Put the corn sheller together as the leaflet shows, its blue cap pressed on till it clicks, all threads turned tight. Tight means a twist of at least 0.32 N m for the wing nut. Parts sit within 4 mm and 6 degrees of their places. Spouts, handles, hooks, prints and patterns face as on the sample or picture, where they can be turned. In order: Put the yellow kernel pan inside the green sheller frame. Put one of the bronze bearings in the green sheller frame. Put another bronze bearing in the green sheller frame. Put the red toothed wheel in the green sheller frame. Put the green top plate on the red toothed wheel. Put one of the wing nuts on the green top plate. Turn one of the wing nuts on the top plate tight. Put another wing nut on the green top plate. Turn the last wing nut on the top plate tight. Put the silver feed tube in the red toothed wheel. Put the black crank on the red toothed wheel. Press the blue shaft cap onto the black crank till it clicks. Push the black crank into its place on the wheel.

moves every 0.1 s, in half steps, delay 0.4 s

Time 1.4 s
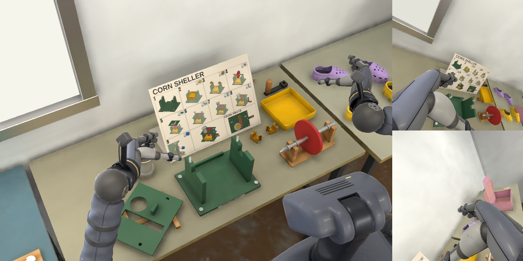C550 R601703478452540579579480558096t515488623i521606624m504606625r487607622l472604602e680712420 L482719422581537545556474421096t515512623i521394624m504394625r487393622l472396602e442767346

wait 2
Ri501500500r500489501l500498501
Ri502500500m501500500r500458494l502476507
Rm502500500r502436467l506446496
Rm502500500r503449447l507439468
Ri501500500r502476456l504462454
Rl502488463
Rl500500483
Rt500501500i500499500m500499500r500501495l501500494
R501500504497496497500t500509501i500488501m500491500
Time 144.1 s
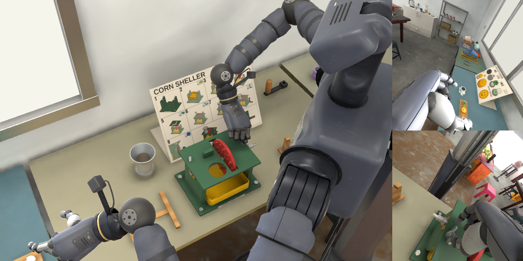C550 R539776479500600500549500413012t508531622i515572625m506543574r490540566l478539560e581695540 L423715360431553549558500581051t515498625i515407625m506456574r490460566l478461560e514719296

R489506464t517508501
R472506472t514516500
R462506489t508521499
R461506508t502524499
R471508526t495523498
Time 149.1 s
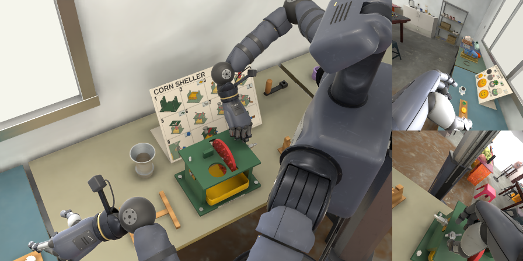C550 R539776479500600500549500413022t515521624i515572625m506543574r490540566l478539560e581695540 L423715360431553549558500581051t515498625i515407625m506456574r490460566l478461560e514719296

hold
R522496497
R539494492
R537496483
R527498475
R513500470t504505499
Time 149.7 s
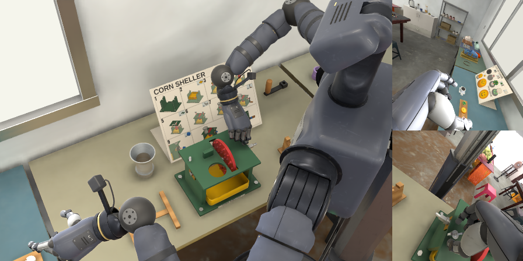C550 R539778479500600500549500413022t515521624i515572625m506543574r490540566l478539560e581696540 L423715360431553549558500581051t515498625i515407625m506456574r490460566l478461560e514719296

R500500467t503507499
R490500467t502509499
R481498474t500509499
R473498482t498508499
R469500491
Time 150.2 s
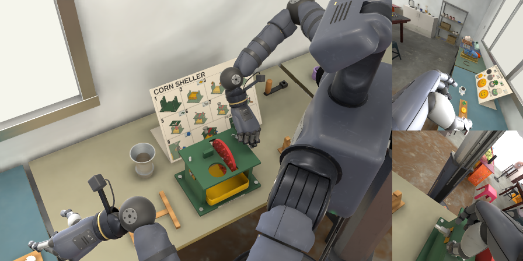C550 R546777475500600500549500413027t515516625i515572625m506543574r490540566l478539560e584696540 L423715361431553549558500581051t515498625i515407625m506456574r490460566l478461560e514719296

R467500502t495502500
R468500512
R475500523t494497500
R482502529t495495501
R494502532t496493501
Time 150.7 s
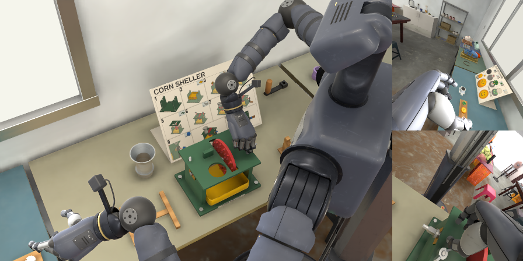C550 R541777469500600500549500413017t519526624i515572625m506543574r490540566l478539560e577698538 L423715360431553549558500581051t515498625i515407625m506456574r490460566l478461560e514719296

R504502534t497491501
R513502530t499491501
R522500523t501491501
R530500513t503493501
R532500505t505495501
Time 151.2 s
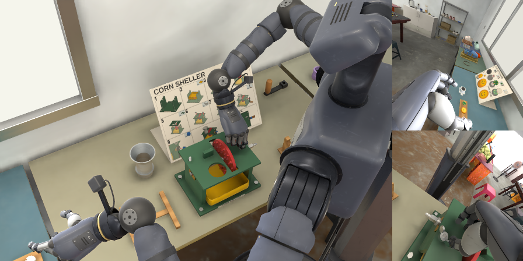C550 R536777475500600500549500413015t513528623i515572625m506543574r490540566l478539560e577697538 L423715360431553549558500581051t515498625i515407625m506456574r490460566l478461560e514719296

R531502492t506497501
R529502483t508500500
R521500476t508503500
R513500470t507506500
R502500467t505509499e478504495
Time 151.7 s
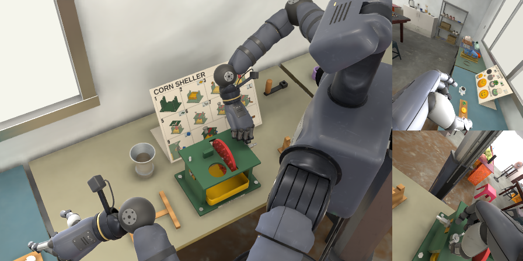C550 R542777479500600500549500413027t510516625i515572625m506543574r490540566l478539560e584696541 L422715360431553549558500581051t515498625i515407625m506456574r490460566l478461560e514719296

R494500467t503511499e469502493
R483500473t500511499
R476500479t498511499
R479498489t495510499
R483498496
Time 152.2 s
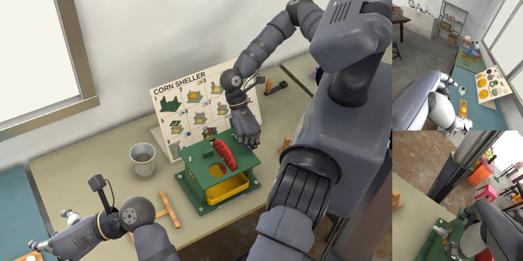C550 R545778473500600500549500413030t518513625i515572625m506543574r490540566l478539560e583697540 L423715361431553549558500581051t515498625i515407625m506456574r490460566l478461560e514719296

hold
Rt489505499
Rt487504499
Rt486504499
Rt484504499
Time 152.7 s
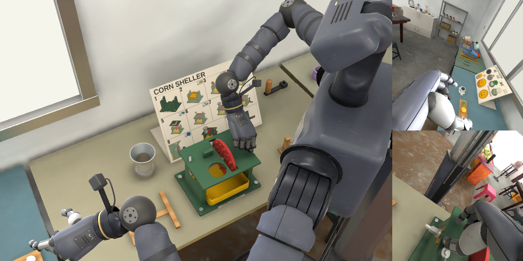C550 R542778471500600500549500413021t526522624i515572625m506543574r490540566l478539560e578697539 L423714361431553549558500581051t515498625i515407625m506456574r490460566l478461560e514719296

R499498496t482503499
R506498501t481503499
R509500504t480503498
R509498504t483503498
R506498501t486503498
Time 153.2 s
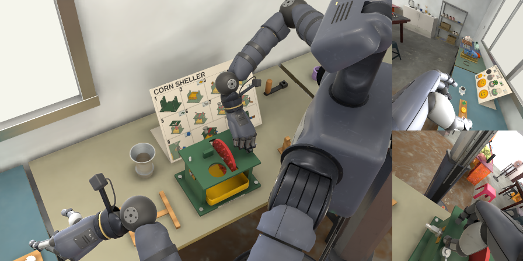C550 R542778471500600500548500412020t524523624i515572625m506543574r490540566l478539560e578697539 L423714361431553549558500581051t515498625i515407625m506456574r490460566l478461560e514719296

R499496496t490502498
R497486495
R495476495t494502499
R493468498500494502500t495501499
R490468500500486502500t496499500
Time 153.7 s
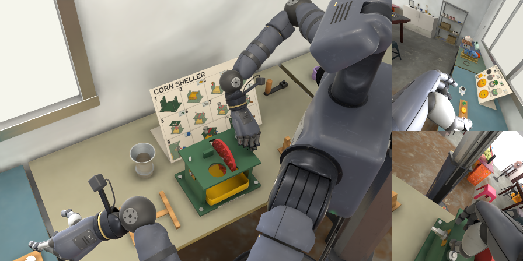C550 R546778473500600500549500413020t509523624i515572625m506543574r490540566l478539560e582697540 L423715361431553549558500581051t515498625i515407625m506456574r490460566l478461560e514719296

R488480503500476500500t498497500
R490494509500468500500t507497501
R490498511500466500500t509497501
R491500513500466500500
R492500510500466500500
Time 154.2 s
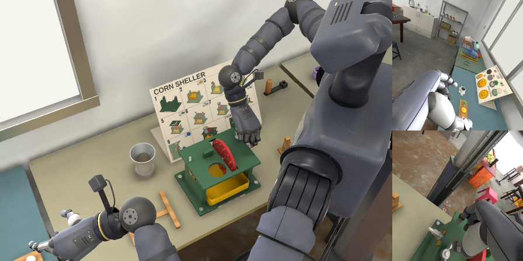C550 R545772473500600500555500416018t505524623i515572625m506543574r490540566l478539560e582694540 L423715360431553549558500581051t515498625i515407625m506456574r490460566l478461560e514719296

R492500510500466500500
R490500511502466500500
R490500511502466500500
R490500511500466500500
R492500510500466500500e470492489
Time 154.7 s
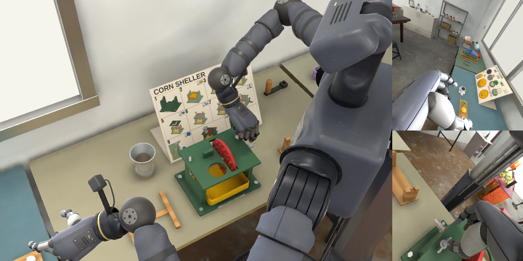C550 R542771476500600499579500438022t514521624i515572625m506543574r490540566l478539560e574695538 L423715360431553549558500581051t515498625i515407625m506456574r490460566l478461560e514719296

R494500508500472500500
R495500505500480500500
R497506503500488500500
R499514502
R500522500
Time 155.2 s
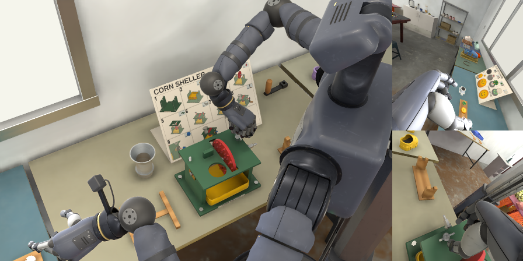C550 R539771479500600500595500468022t514521624i515572625m506543574r490540566l478539560e564693535 L423715360431553549558500581051t515498625i515407625m506456574r490460566l478461560e514719296

R502524500
R502522500
R500518500
R500510500
hold
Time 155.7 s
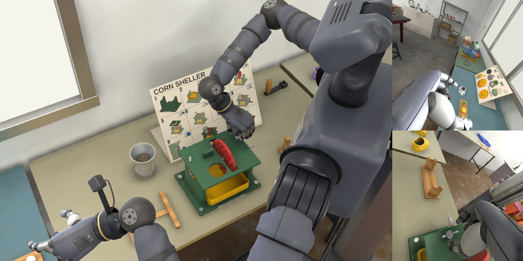C550 R539775479500600500596500474022t514521624i515572625m506543574r490540566l478539560e563695533 L423715360431553549558500581051t515498625i515407625m506456574r490460566l478461560e514719296

hold
R506500507
R509500512
R514500513
R518500514
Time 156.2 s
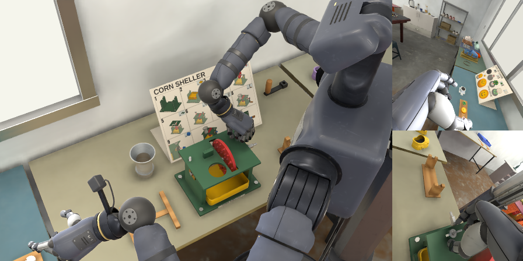C550 R539778479500600500596500473022t514521624i515572625m506543574r490540566l478539560e562697533 L423715360431553549558500581051t515498625i515407625m506456574r490460566l478461560e514719296

R520500514
R523500511t504504500
R527500510t508507500
R531500509t510511500
R534500506t513516500
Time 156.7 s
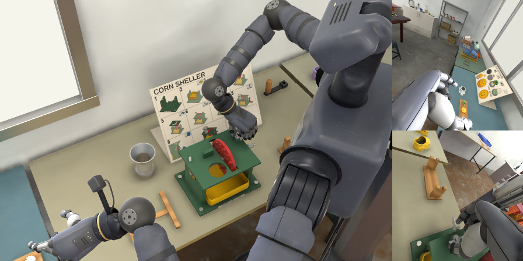C550 R542778482500600499596500474026t510517624i515572625m506543574r490540566l478539560e566696535 L422715360431553549558500581051t515498625i515407625m506456574r490460566l478461560e514719296

R536500504t516521499
R538500503t518527499 L507496504
R540500503t519532498
R536500504t519537497
Rt520542495
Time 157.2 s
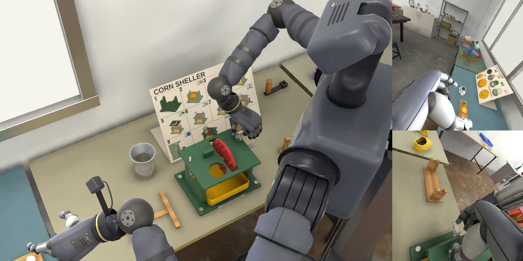C550 R546778482499600499597501474040t506503624i515572625m506543574r490540566l478539560e570696537 L422715360431553549558500581051t515498625i515407625m506456574r490460566l478461560e514719296

Rt520546493
Rt520549491 L511492503
Rt520549491
R532500505501504496500t520548491
L513492501
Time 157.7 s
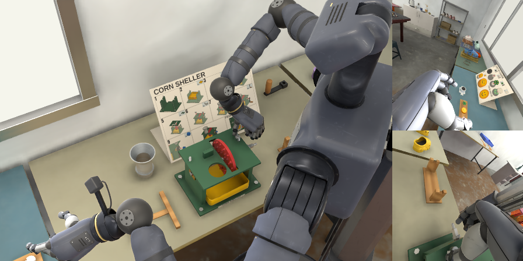C550 R547778482498600499597501475042t509501624i515572625m506543574r490540566l478539560e571696537 L421716360431554549558499581051t515498625i515407625m506456574r490460566l478461560e514719296

hold
hold
Rt494498501
R491500498t488479507 L497502497
R479500497t487476507 L493504496
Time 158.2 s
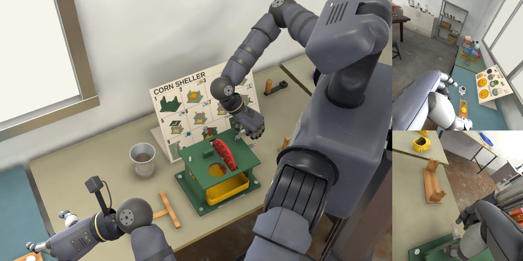C550 R548778483499600500597501474022t524521624i515572625m506543574r490540566l478539560e571696537 L421716360431553549558499581051t515498625i515407625m506456574r490460566l478461560e514719297

R468500495
R460500495t496493501
R458500496t497494501
R458502496t494486502
R469500499t492479504
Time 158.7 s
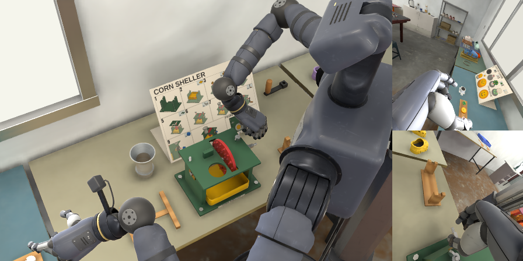C550 R549778482500600500596500473017t517526623i515572625m506543574r490540566l478539560e572696537 L422715360431553549558500581051t515498625i515407625m506456574r490460566l478461560e514719296

R496498507t489472505
R514498507t488467505e517486510
R520500497t489466503e510490506
R517502486t492470501e504504501 L499500504
R510502473t492475499e493508496
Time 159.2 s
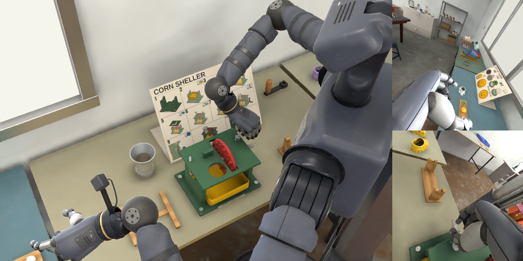C550 R544777482501600500596499472002t521540620i515572625m506543574r490540566l478539560e567697535 L424714360431553549558500581051t515498625i515407625m506456574r490460566l478461560e514719296

R499502469
R488500478t495489498
R486500487t494492499
Rt494494499
R491502498t494495500
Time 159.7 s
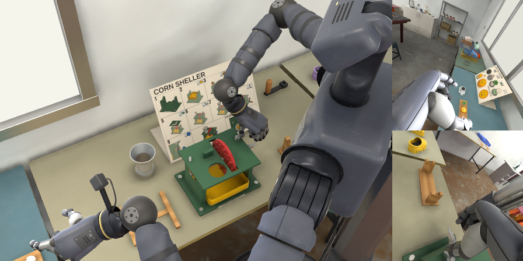C550 R550777479500600500596500473032t513511625i515572625m506543574r490540566l478539560e570696536 L423714361431553549558500581051t515498625i515407625m506456574r490460566l478461560e514719296

Rt494496500
Rt494497500
R493502496t495498500
R484502485t495498500
R473500474t497499500
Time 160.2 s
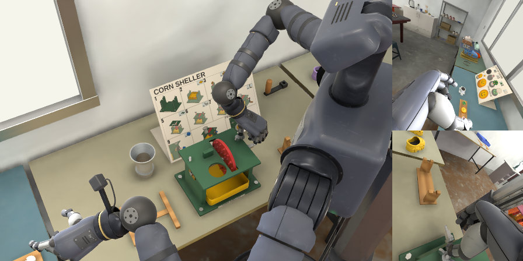C550 R549777477500600500596500472029t514514624i515572625m506543574r490540566l478539560e567696535 L423714361431553549558500581051t515498625i515407625m506456574r490460566l478461560e514719296

R466500479t498499500
R468500494t502503500 L498502499
R471502509t504501500
R476502520t505501500
R484500527t506501500
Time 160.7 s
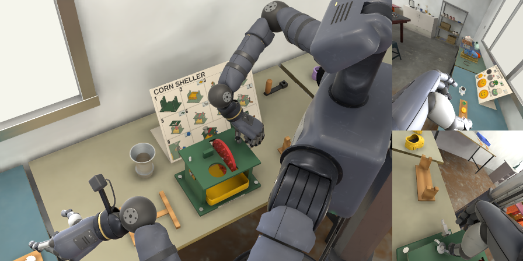C550 R545777474500600500596500473026t510517624i515572625m506543574r490540566l478539560e564697533 L423715361431553549558500581051t515498625i515407625m506456574r490460566l478461560e514719296

R493500529
R501500520t501502500
R505500511
hold
R502500501
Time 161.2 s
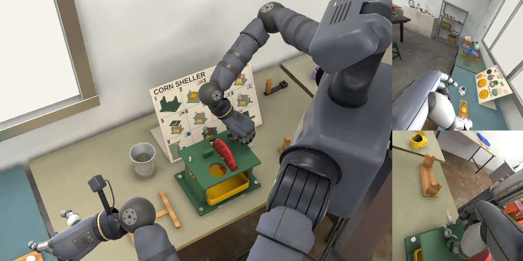C550 R539778477500600500596500473023t515520624i515572625m506543574r490540566l478539560e561697532 L423715360431553549558500581051t515498625i515407625m506456574r490460566l478461560e514719296

hold
hold
R500500498
hold
hold
R500498498
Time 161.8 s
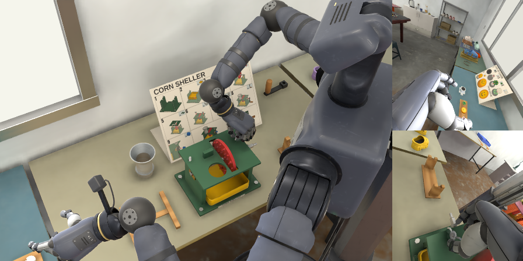C550 R540778480500600500596500473021t515522624i515572625m506543574r490540566l478539560e563697533 L423715360431553549558500581051t515498625i515407625m506456574r490460566l478461560e514719296

R500488498
R500478500
R503472503500506500500
R503472503500512500500
R503482505500522500500
R504494509500530500500
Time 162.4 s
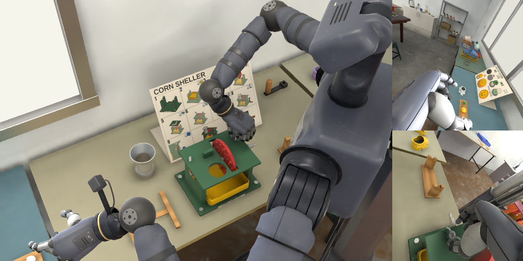C550 R539776479500600500596500473021t515522624i515572625m506543574r490540566l478539560e563695534 L423715360431553549558500581051t515498625i515407625m506456574r490460566l478461560e514719296

R506500509500528500500
R506502507500522500500
R503508503500512500500
R500514500
R500522500
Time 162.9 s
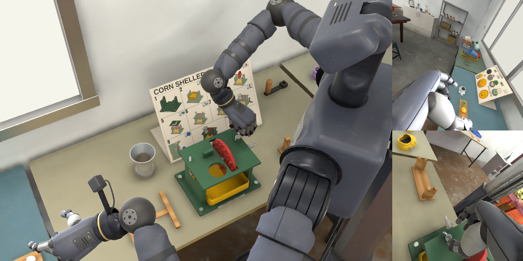C550 R540771480500600500591500458021t515522624i515572625m506543574r490540566l478539560e569694536 L423715360431553549558500581051t515498625i515407625m506456574r490460566l478461560e514719296

R500524500
R500522500
R502518500
R502510500
hold
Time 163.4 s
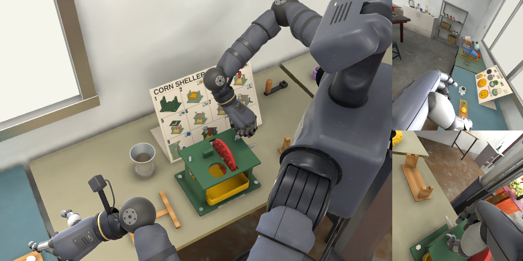C550 R541775481500600500586500449021t515522624i515572625m506543574r490540566l478539560e571696537 L423715360431553549558500581051t515498625i515407625m506456574r490460566l478461560e514719296

hold
R506500501
R515500501
R520500497
R523500494
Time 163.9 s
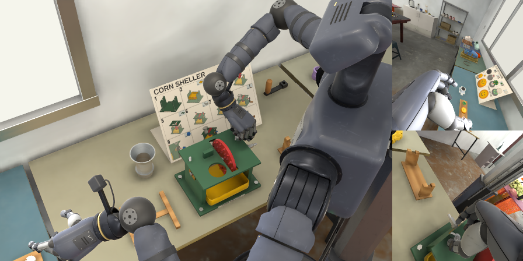C550 R541778481500600500586500449021t515522624i515572625m506543574r490540566l478539560e571697537 L423715360431553549558500581051t515498625i515407625m506456574r490460566l478461560e514719296

R525500492
R524500490e505494503
R528500487t502511499
R530500487t503515499
R531500484t504521499
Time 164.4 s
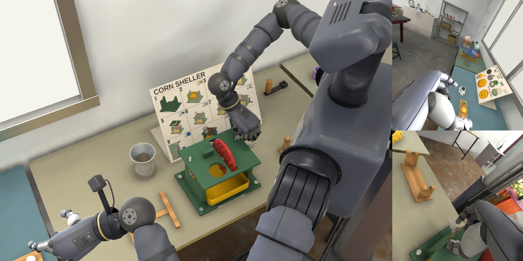C550 R545778481499600500586501449028t513515625i515572625m506543574r490540566l478539560e573697537 L422715360431553549558500581051t515498625i515407625m506456574r490460566l478461560e514719296

R531500484t504527498
R528500487t504533498
Rt504539497
Rt505543495
Rt505547494
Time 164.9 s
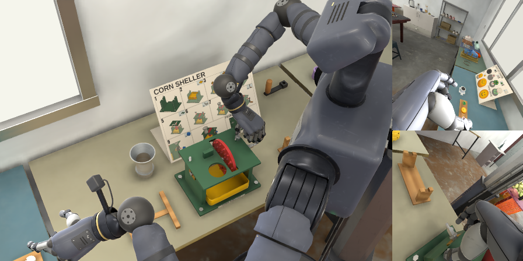C550 R548778479498600501586502449043t513500624i515572625m506543574r490540566l478539560e575696538 L422715361431554549558500581051t515498625i515407625m506456574r490460566l478461560e514719296

Rt506550492
R520500491t506550491
R513500495
R502498500
R491498504t505544490
R487490505
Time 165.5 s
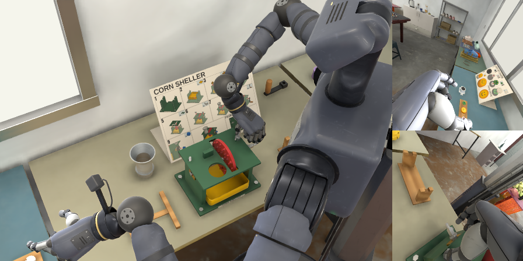C550 R548778479498600501586502449041t513502624i515572625m506543574r490540566l478539560e575696538 L422715361431554549558500581051t515498625i515407625m506456574r490460566l478461560e514719296

R491472504
R498460500
R505458497t503522492
R507470496t501506497
Rt497480506
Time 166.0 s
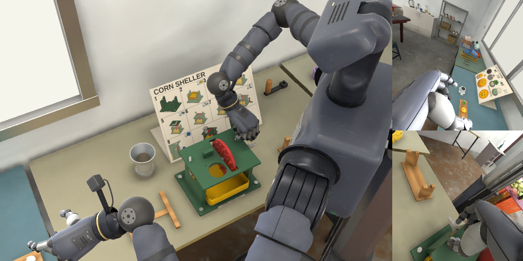C550 R543778482499600500586501449018t515524624i515572625m506543574r490540566l478539560e572696537 L422715361431554549558500581051t515498625i515407625m506456574r490460566l478461560e514719296

R498498500t497475508
Rt498479506
hold
R505496497500502500500t499496500i500499500
R512490489498506500500t500499500
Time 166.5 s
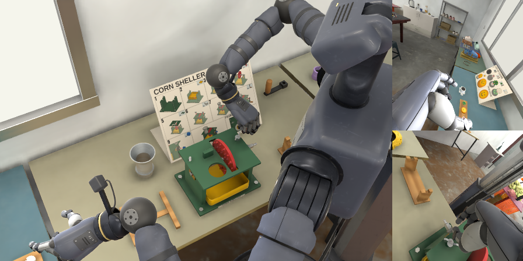C550 R543770482500600500586500449006t517537621i515572625m506543574r490540566l478539560e573693538 L423715360431553549558500581051t515498625i515407625m506456574r490460566l478461560e514719296

R521482478494514499500
R535472467491524498500
R544468460489530497500
R548468461487534497500
R550470467489536497500
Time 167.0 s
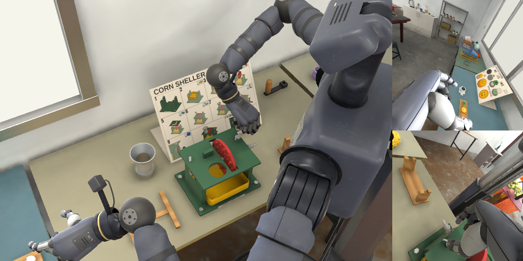C550 R544768480500600499584499446021t515522624i515572625m506543574r490540566l478539560e576692539 L423715360431553549558500581051t515498625i515407625m506456574r490460566l478461560e514719296

R547474474488536495500
R544478479488534495500
R541480484489534497500
R538482489491536496500
R539484492492536494500
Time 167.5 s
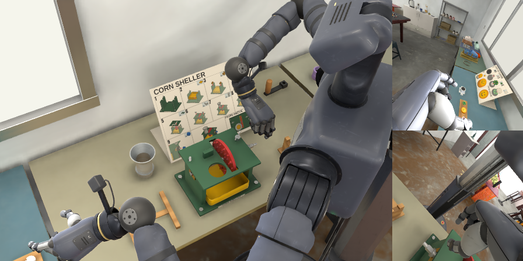C550 R555761471501599490567492426021t515522624i515572625m506543574r490540566l478539560e589691542 L423715360431553549558500581051t515498625i515407625m506456574r490460566l478461560e514719296

R538486497492536494500
R535488502493536496500
R532490505493536496500
R529492507492536494500
R528492512492536494500
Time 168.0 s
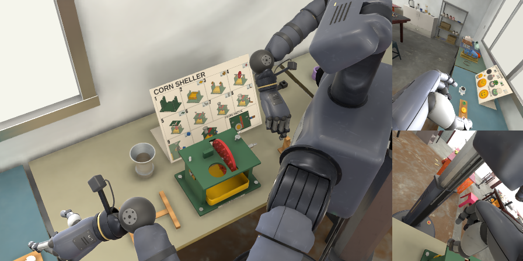C550 R567755466500598480534481408021t515522624i515572625m506543574r490540566l478539560e617687541 L423715360431553549558500581051t515498625i515407625m506456574r490460566l478461560e514719296

R526494514494534493500
R525496517494534493500e576478457
R523496519494536493500
R520496524496536493500
R519500526496536493500
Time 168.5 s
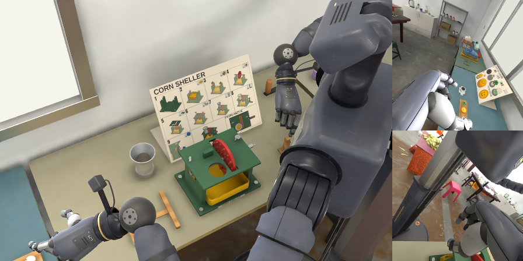C550 R575752468497597474503474403021t515522624i515572625m506543574r490540566l478539560e636681535 L423715360431553549558500581051t515498625i515407625m506456574r490460566l478461560e514719296

R517502529496536493500
R516502531496536493500e546484452
R512504534498536492500e544490452
R511504536498536492500e533486459
R510506539498536492500e528488462
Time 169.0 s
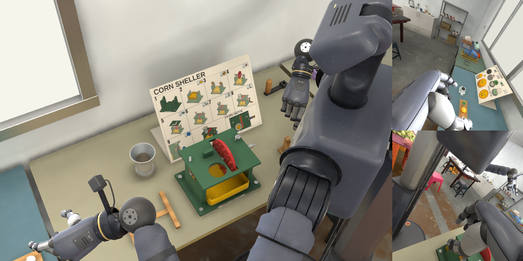C550 R581751473494596471469471410021t515522624i515572625m506543574r490540566l478539560e655674522 L423715360431553549558500581051t515498625i515407625m506456574r490460566l478461560e514719296

R508508541498536492500
R505508544498536492500
R503508547498536492500
R502512549500536492500
R502514549500536492500
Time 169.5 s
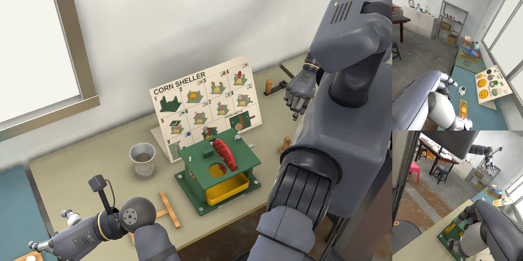C550 R584752483491595471438472427021t515522624i515572625m506543574r490540566l478539560e665670510 L423715360431553549558500581051t515498625i515407625m506456574r490460566l478461560e514719296

R498514552500536492500e509500487
R495516555500536492500
R493518555500534492500
R493520557502534491500
R490522560502536493500
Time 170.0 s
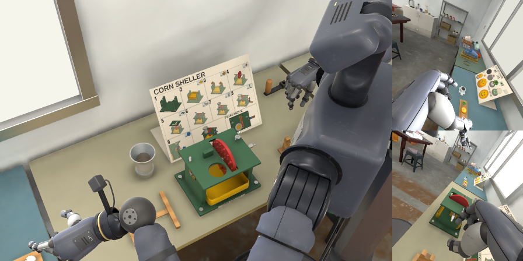C550 R585756497488596474413477456021t515522624i515572625m506543574r490540566l478539560e669668503 L423715360431553549558500581051t515498625i515407625m506456574r490460566l478461560e514719296

R489524563502536493500
R487526565502536491500
R485528565504536491500
R481530566504536493500
R480534569504536493500
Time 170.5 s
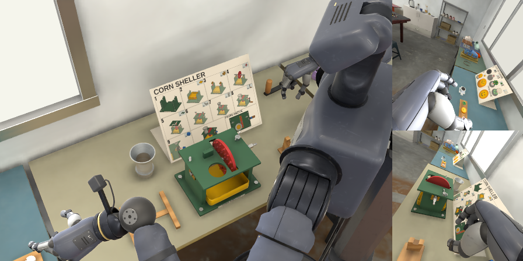C550 R583761512487597478402484485021t515522624i515572625m506543574r490540566l478539560e668668506 L423715360431553549558500581051t515498625i515407625m506456574r490460566l478461560e514719296

R478538571504536491500
R476542572504536491500
R473546573506536490500
R471548575506536492500
R467554576506536492500
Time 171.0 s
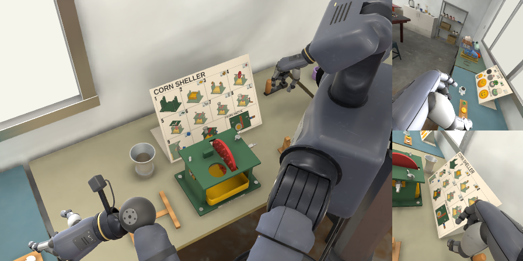C550 R579769531488598484402491519021t515522624i515572625m506543574r490540566l478539560e660669515 L423715360431553549558500581051t515498625i515407625m506456574r490460566l478461560e514719296

R465558576506534492500
R466566572506534490500
R466570570508532492500
R468570561506530492500
R468566555506526492500
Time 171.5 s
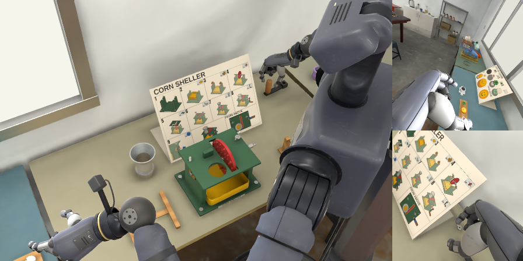C550 R571782552492599492414497551021t515522624i515572625m506543574r490540566l478539560e643672531 L423715360431553549558500581051t515498625i515407625m506456574r490460566l478461560e514719296

R474556545507520494500
R480538529505514497500
R488520517503508497500
hold
hold
